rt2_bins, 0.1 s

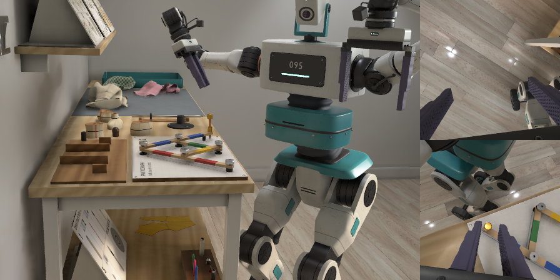R 202 -340 215, -17 47 -87, 94 33 0, 29. L 426 370 273, 0 0 -100, 0 -100 0, 128. Base. Camera 1542 821 452, -74 -62 -24, -65 76 3

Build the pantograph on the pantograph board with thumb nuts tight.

1 128 128 128 128 128 128 198 128 128 128 128 128 128 0 128 128 128
